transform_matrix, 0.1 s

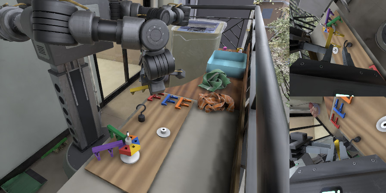R 536 -6 200, -51 50 -70, 60 -38 -70, 12. L 475 18 205, 28 -63 -72, -62 45 -64, 30. Camera 899 -481 525, -54 65 -53, 78 63 -3
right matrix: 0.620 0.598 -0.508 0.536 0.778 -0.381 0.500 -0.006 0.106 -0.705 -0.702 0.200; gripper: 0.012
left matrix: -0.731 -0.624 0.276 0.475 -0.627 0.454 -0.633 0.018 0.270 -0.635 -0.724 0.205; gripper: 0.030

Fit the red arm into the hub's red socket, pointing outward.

right matrix: 0.819 0.330 -0.468 0.544 0.544 -0.705 0.455 -0.026 -0.180 -0.628 -0.757 0.198; gripper: 0.000
left matrix: -0.572 -0.790 0.221 0.459 -0.711 0.342 -0.615 0.064 0.410 -0.509 -0.757 0.173
